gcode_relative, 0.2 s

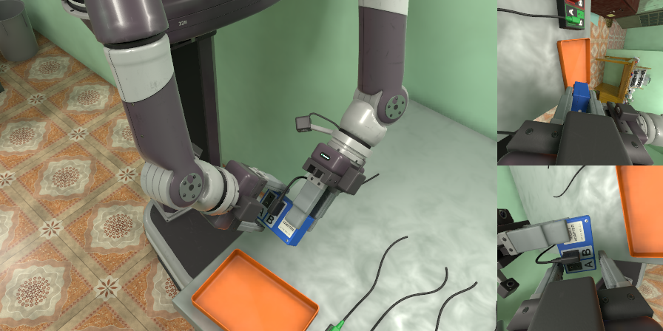R 418 -115 917, 6 67 -74, 12 -74 -66, 68. L 478 -94 929, 13 -74 -66, -6 -67 74, 29. Camera 741 -391 1519, -52 38 -76, 59 81 0

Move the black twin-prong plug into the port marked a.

T1 G91 G1 X-1.3 Y-14.6 Z15.6 A0.2 B1.2 C-1.5 S67.8
T2 G91 G1 X0.0 Y0.0 Z0.0 A0.0 B0.0 C0.0 S19.4
